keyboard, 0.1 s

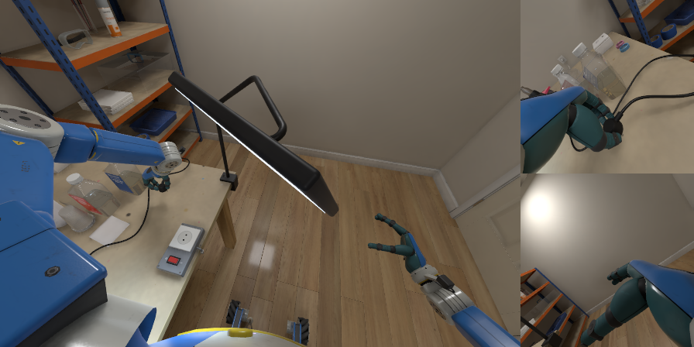R 373 576 274, -83 9 55, 55 -1 83, 96, tips 15 -12 123, 21 106 124, 4 106 125. L -406 616 488, -1 100 2, 100 1 -7, 25, tips 15 -24 124, 21 -65 126, 4 -64 125. Base. Camera 707, 0 74 67, 100 0 0

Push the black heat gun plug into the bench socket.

L> d9 r2 s12 q4 x15
